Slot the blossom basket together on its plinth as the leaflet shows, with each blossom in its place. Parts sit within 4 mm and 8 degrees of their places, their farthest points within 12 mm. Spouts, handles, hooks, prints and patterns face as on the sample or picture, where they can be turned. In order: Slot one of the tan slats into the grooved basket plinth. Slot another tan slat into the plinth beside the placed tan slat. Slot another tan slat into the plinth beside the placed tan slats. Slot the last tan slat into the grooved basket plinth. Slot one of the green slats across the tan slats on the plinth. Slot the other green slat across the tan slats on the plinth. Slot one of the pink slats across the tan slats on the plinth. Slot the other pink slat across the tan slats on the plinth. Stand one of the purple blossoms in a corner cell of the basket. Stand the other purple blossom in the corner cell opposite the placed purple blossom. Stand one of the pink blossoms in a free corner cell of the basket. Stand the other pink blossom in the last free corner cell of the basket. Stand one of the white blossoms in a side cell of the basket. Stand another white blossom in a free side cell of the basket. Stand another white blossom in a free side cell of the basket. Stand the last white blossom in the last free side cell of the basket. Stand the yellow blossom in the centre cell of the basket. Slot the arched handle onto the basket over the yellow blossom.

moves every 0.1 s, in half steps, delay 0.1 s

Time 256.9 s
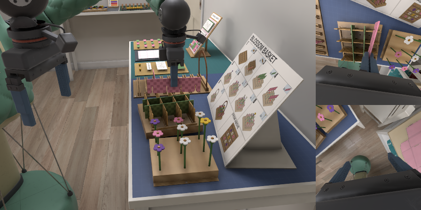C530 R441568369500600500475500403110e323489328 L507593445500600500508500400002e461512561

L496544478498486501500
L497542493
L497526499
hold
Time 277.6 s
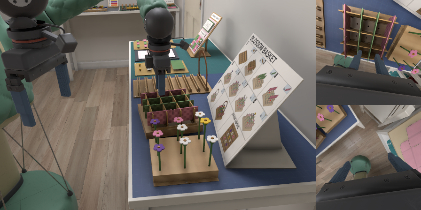C530 R441568369500600500475500403110e323490328 L496599448500600501516501401038e461514569

L486480394497506499500e509508393
L487484396499506498500e509514391
L487490396500506500500e506520390
L488506415e506526405
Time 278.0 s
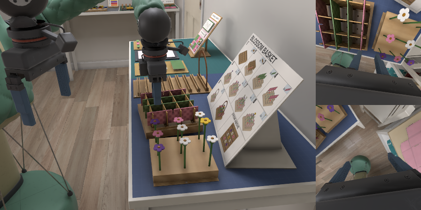C530 R441568369500600500475500403110e323489328 L493596426500600500512500401038e463513549

L493524443498504501500e507530431
L495528472e509530458
L499520492e509526475
L498512501499500498500
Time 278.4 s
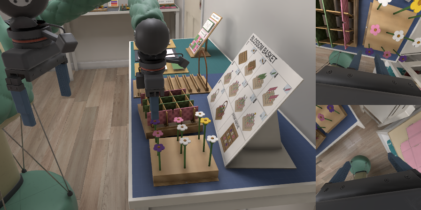C530 R441568369500600500475500403110e323489328 L492601415499600500510500400038e463516536

hold
hold
hold
hold
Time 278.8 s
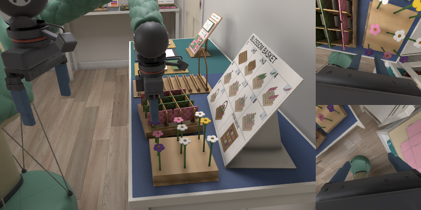C530 R441568369500600500475500403110e323489328 L492602415500600500510500400038e463517535

hold
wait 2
L499510503
L501522502
L501528502
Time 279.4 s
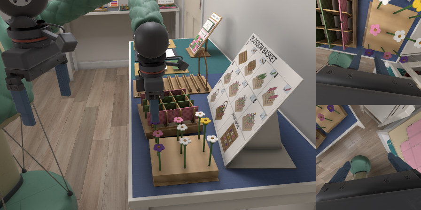C530 R441568369500600500475500403110e323489328 L492602415500600500510500400038e463518535

L501522502
L499512503
hold
hold
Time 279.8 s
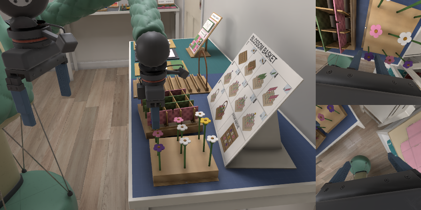C530 R441568369500600500475500403110e323489328 L492608415500600500510500400038e465520535

L497496503500500500497
L499496503500500500496
hold
L498496501500500500497
